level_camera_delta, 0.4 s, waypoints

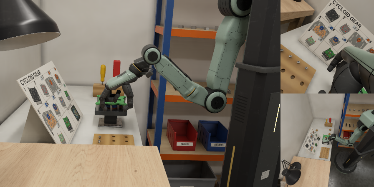R -76 364 1098, -3 100 3, -100 -3 -9, 38, tips 21 18 139, 20 98 145, 8 52 90, -13 48 79. Base. Camera 487, 2 26 97, 100 -7 0

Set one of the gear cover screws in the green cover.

R474532473498500503481t502513490i503484485m500500500r500501500 B500500500
